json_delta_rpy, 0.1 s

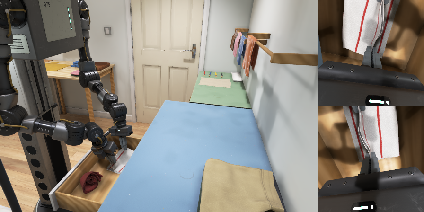R 378 -135 735, 26 24 -94, 96 -15 23, 3. L 395 -19 734, 18 -24 -95, -96 15 -22, 3. Base. Camera 749 -877 1410, -17 89 -42, 98 19 0

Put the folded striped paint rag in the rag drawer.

{"right": {"position": {"x": -0.4, "y": 0.2, "z": -0.5}, "grip": 0.00}, "left": {"grip": 0.01}}
